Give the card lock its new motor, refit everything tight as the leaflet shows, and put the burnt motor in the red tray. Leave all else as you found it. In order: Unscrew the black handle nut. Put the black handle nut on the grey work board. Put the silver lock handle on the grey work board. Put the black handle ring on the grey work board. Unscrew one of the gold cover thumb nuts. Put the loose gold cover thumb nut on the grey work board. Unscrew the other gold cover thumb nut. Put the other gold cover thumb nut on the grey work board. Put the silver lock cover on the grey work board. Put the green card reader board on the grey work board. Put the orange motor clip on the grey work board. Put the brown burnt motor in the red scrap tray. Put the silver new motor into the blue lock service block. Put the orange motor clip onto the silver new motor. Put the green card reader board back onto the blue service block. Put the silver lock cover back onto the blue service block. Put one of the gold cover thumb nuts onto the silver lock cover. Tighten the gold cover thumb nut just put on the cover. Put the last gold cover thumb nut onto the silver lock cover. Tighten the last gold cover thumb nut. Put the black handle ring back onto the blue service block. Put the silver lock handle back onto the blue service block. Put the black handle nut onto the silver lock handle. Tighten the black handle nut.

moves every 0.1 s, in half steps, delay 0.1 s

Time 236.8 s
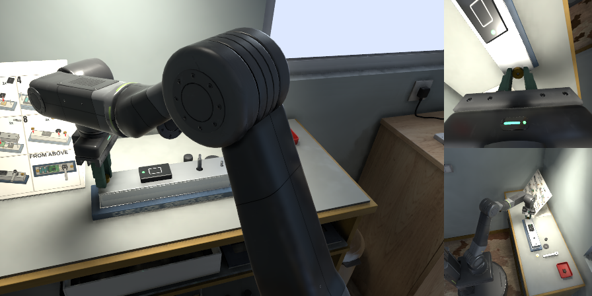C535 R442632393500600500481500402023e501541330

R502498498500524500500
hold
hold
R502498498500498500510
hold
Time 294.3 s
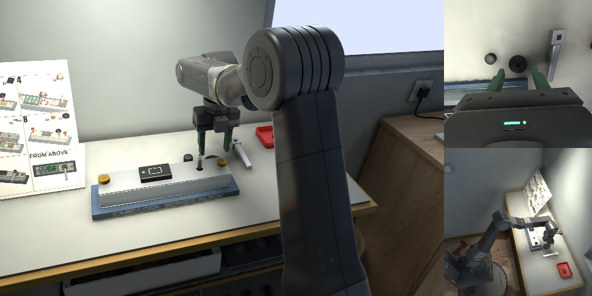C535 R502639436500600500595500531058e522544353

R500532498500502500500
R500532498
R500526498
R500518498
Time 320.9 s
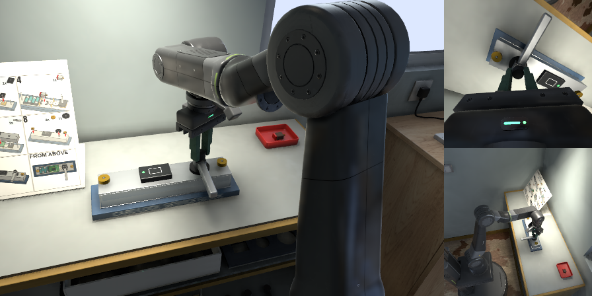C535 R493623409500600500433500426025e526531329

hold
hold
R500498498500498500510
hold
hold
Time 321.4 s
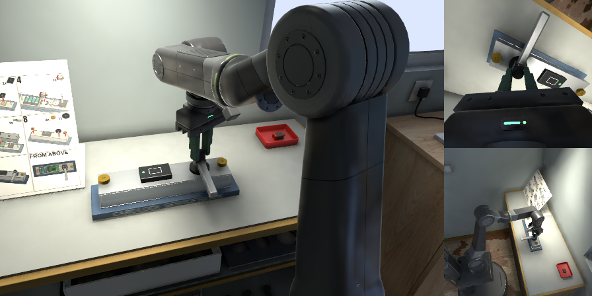C535 R493623409500600500432500427025e526531329

hold
hold
hold
R500500498500492500500
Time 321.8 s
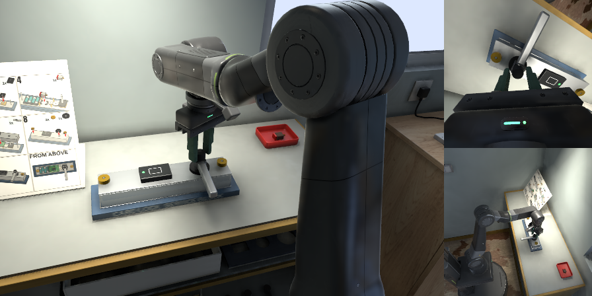C535 R493623409500600500432500427035e526531329

R500500498500452500500
R502498498500408502500
R502498498500388502500
R502498498502384500500
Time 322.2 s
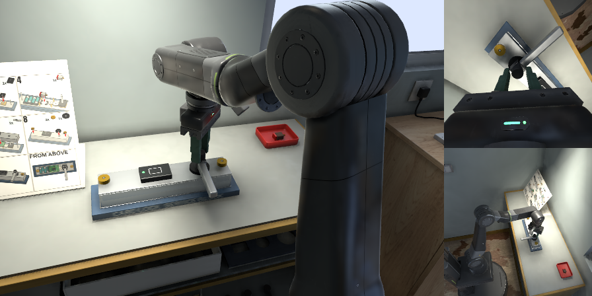C535 R493623409500600499484499401035e526531329

R500498498502382500500
R500498498500382500500
R502498498500384500500
R502498498500384500500
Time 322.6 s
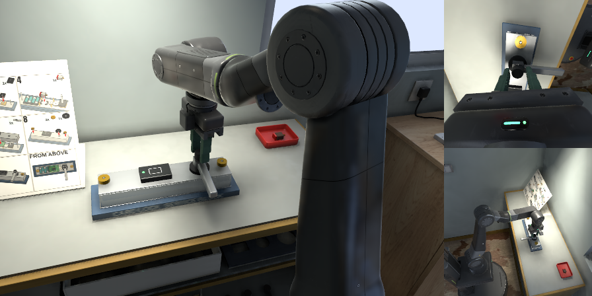C535 R493623409500600500567500426035e526531329

R502498498500384500500
R500500498500384500500
R500500498500384500500
R500498498500384500500
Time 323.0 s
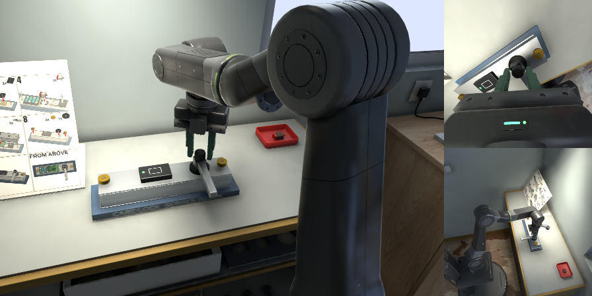C535 R493623409500600500600500494035e526531329

R502498498500384500500
R502498498500384500500
R502498498500384500500
R500498498502384500500
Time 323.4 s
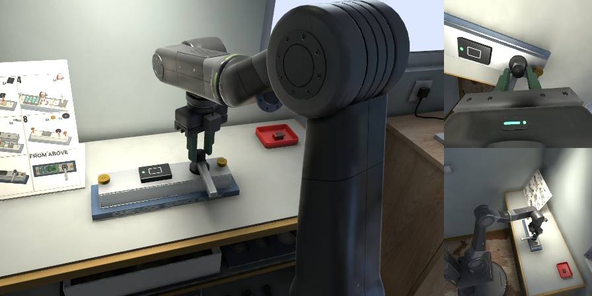C535 R493623409500600500567500574035e526531329

R500500498502384500500
R502498498500384500500
R502498500500382500500
R500498500500382500500
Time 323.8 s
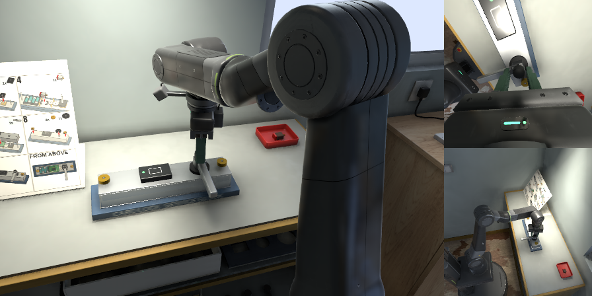C535 R493623409500600500474500596035e526531329

R500500498500384500500
R500500498502384500500
R502498498502384500500
R502498498500384500500
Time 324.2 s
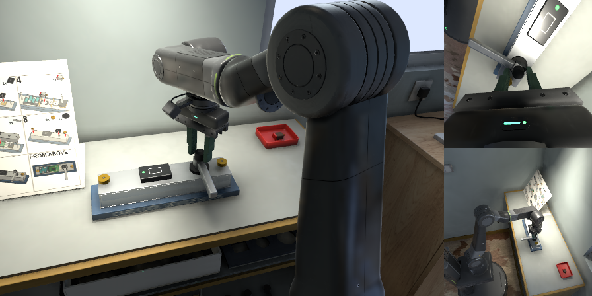C535 R493623409500600500413500550035e526531329

R500498498500384500500
R500498498500392500500
R502498498500434500500
R502500498500478500500
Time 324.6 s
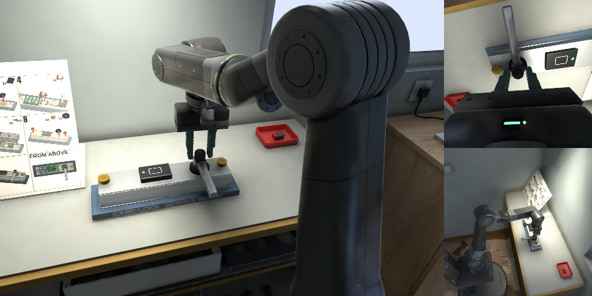C535 R493623409500600500404500472035e526531329

hold
R500498498
R500498498500500500465
hold
hold
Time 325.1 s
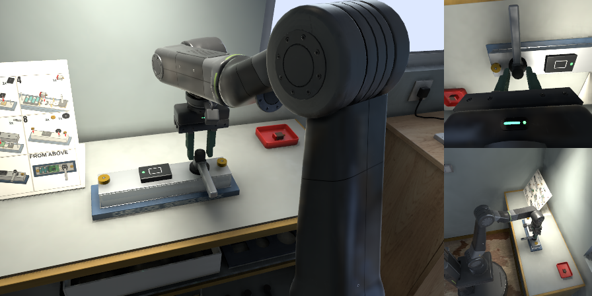C535 R493623409500600500405500468035e526531329

hold
R500498498500508500500
R500498498500550500500
R500498498502594500500
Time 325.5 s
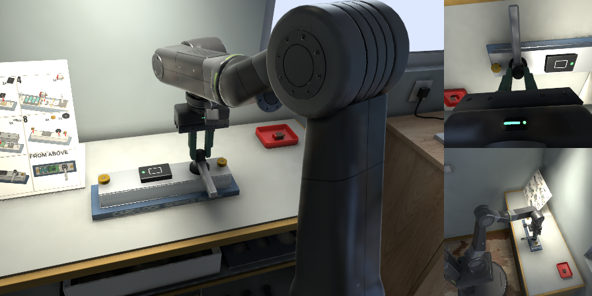C535 R493623409500600500405500470024e526531329

R502498498502612500500
R502498498500616500500
R502498498500616500500
R502498498500616500500
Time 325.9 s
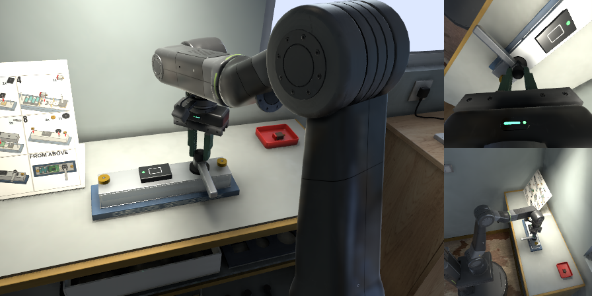C535 R493623409500600500411500547024e526531329

R502498498500616500500
R504498498500616500500
R504498496500616500500
R504498496500618500500
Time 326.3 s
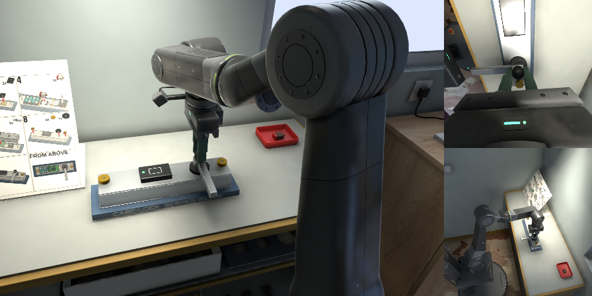C535 R493623409500600500491500600024e526531329

R504498496500618500500
R504498496500616500500
R505498494500616500500
R505498494500616500500
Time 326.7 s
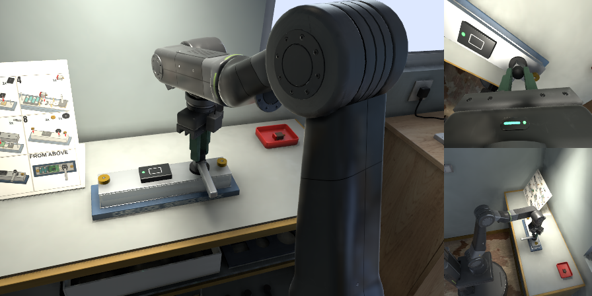C535 R493623410500600500564500577024e526531329

R503498494498616500500
R503498494498618500500
R503498494498618500500
R503498494498616500500
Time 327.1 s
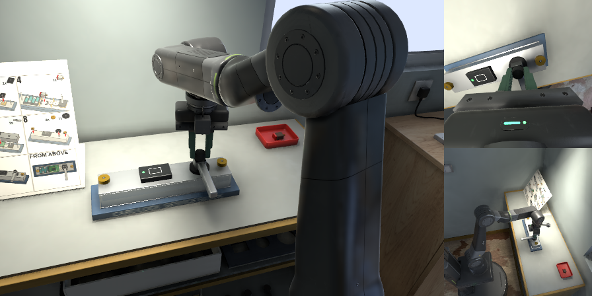C535 R493623410500600500600500498024e526531329

R501498494500616500500
R501498494500616500500
R501498494500616502500
R501498494500616502500
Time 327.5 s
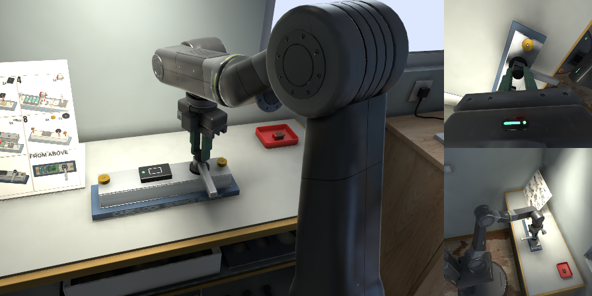C535 R493623410501600500562500421024e526531329

R500498496500616502500
R498498496500616502500
R498498496500618502500
R498498496500610502500
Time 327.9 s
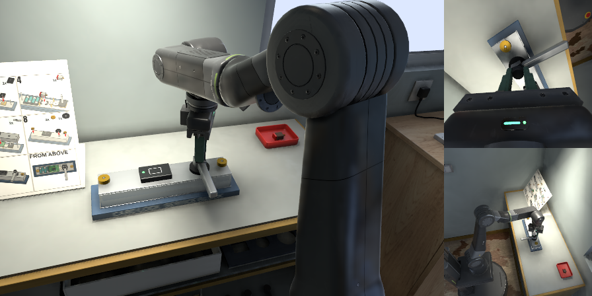C535 R493623409500600500478500403024e526531329

R500498498500566500500
R500498498500522500500
hold
hold
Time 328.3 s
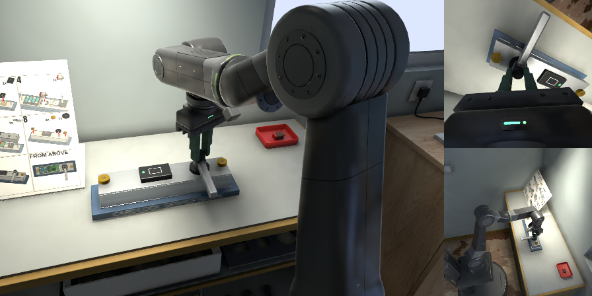C535 R493623409500600500432500427024e526531329

R500498498500500500511
hold
hold
hold
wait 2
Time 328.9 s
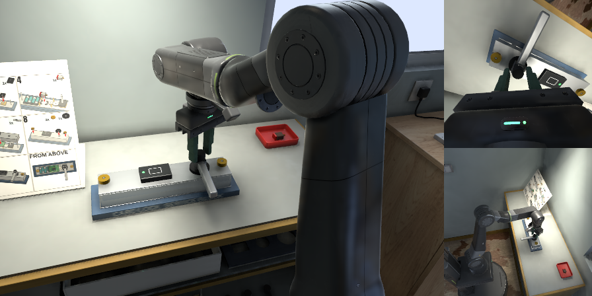C535 R493623409500600500432500427035e526531329

R500498498500492500500
R500498498500450500500
R502500498500406500500
R502500498500388500500
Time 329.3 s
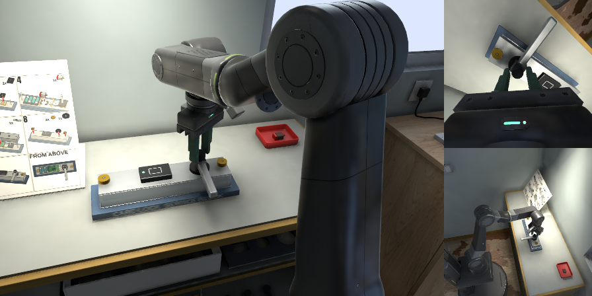C535 R493623409500600500453500412035e526532329

R502498498500384502500
R500498498500384502500
R502498498500384500500
R502498498500384500500
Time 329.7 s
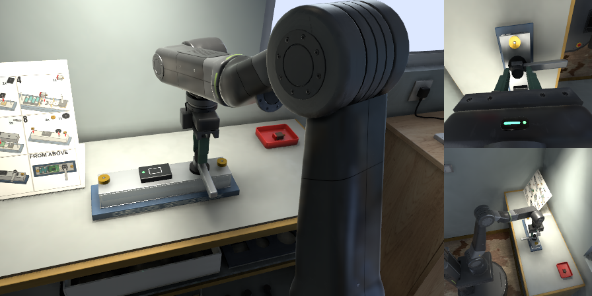C535 R493623409500600500539500408035e526531329

R500498498500384500500
R500498498500384500500
R502500498500384500500
R502500498500384500500
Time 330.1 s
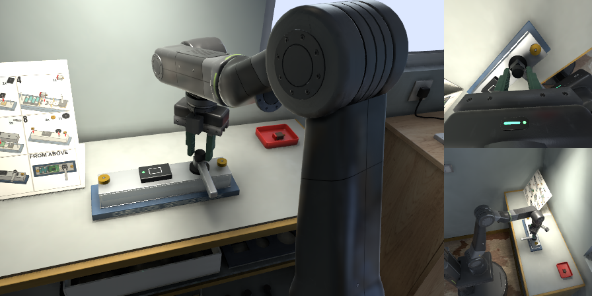C535 R493623409500600500596500472035e526532329

R500498498500382500500
R500498498500382500500
R502498498500384500500
R502498498500384500500
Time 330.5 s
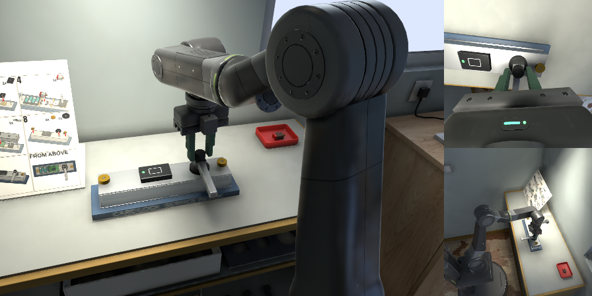C535 R493623409500600500582500558035e526532329

R500498498500384500500
R500498498500384500500
R502498498500384500500
R502498498500384500500
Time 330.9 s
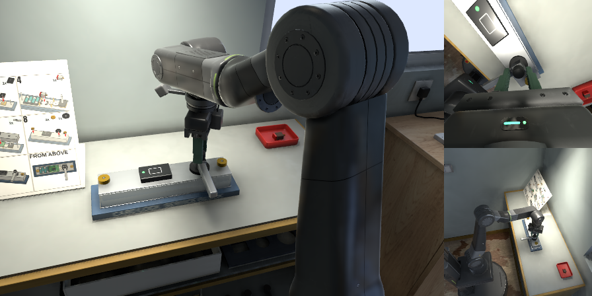C535 R493623409501600500507500600035e526531329

R500500498500384500500
R500500498500384502500
R502498500500384502500
R502498500502384500500
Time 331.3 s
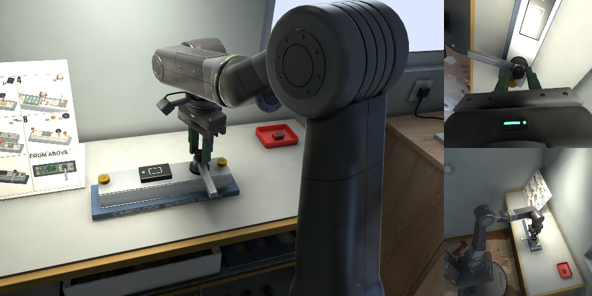C535 R493623409500600500427500568035e526531329

R500498498502384500500
R500498498500382500500
R502498498500392500500
R502500498500434500500
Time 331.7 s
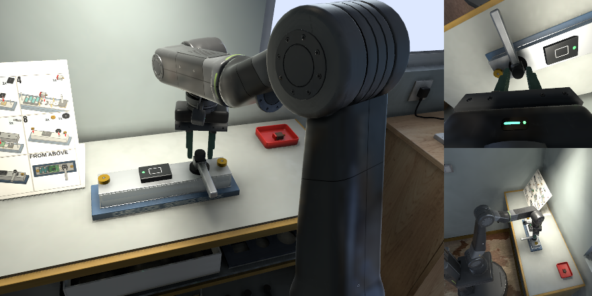C535 R493623409500600500403500477035e526531329

R500498498500476500500
R500498498
hold
hold
hold
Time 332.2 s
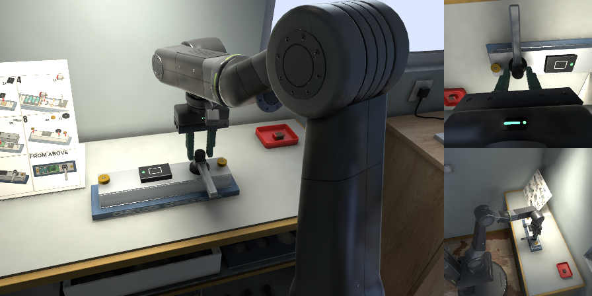C535 R493623409500600500406500467035e526531329

R502498498500500500465
hold
hold
hold
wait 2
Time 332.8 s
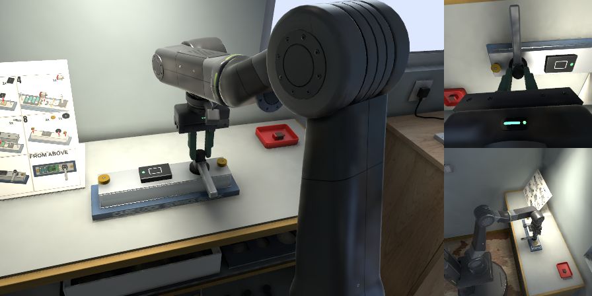C535 R493623409500600500406500467025e526531329

R500500498500528500500
R500500498500574500500
R500500498500606500500
R502500498500616500500
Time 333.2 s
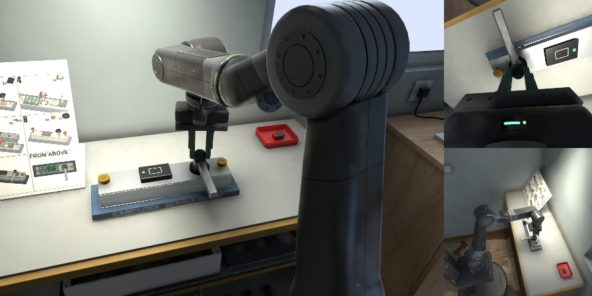C535 R493623409500600500401500515025e526531329

R502500498502616500500
R502500498500616500500
R502500498500616500500
R504500498500616500500
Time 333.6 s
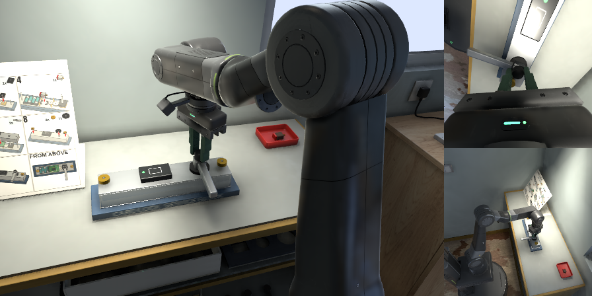C535 R493623409500600500449500586025e526531329

R504500498500616500500
R504500496500618500500
R504500496500618500500
R504500496500616500500
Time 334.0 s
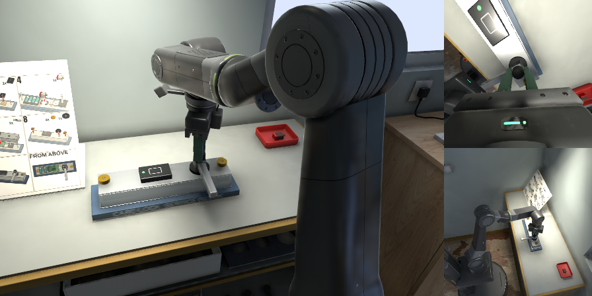C535 R493623410500600500525500597025e526531329

R505500494500616500500
R505500494500616500500
R505500494500616500500
R503500494498616500500
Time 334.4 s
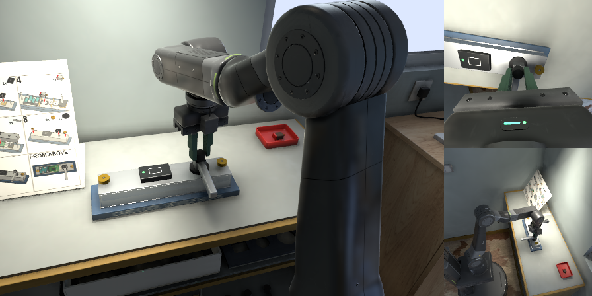C535 R493623410500600500591500542025e526531329

R503500494498618500500
R503500494498618500500
R503500494498616500500
R501500494498616500500
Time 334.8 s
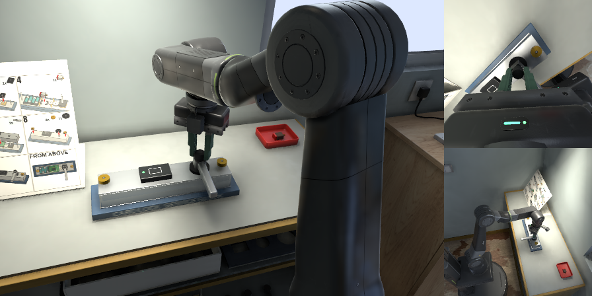C535 R493623410500600500589500455025e526531329

R501500494500616502500
R501500494500616502500
R501500494500616502500
R498500496500616502500
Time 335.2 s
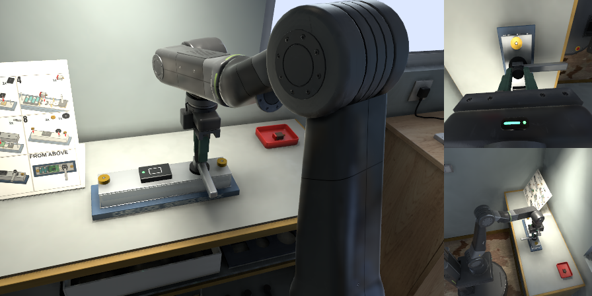C535 R494623410500600500522500402025e526531329

R498500496500616502500
R498500496500616502500
R498500498500590502500
R500500498500544500500
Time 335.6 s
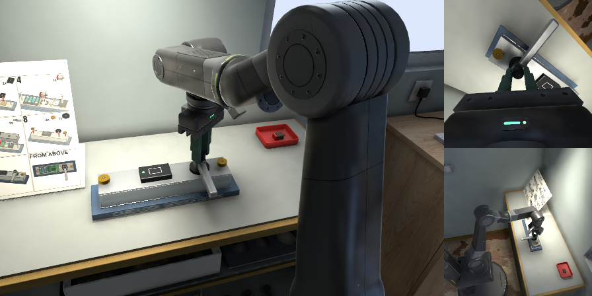C535 R493623409500600500440500420025e526531329

hold
hold
R500500498500500500510
hold
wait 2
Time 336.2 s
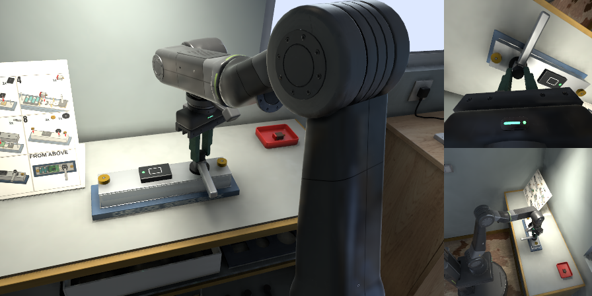C535 R493623409500600500432500427025e526531329

hold
R500498498
R500498498500490502500
R500498498500450502500
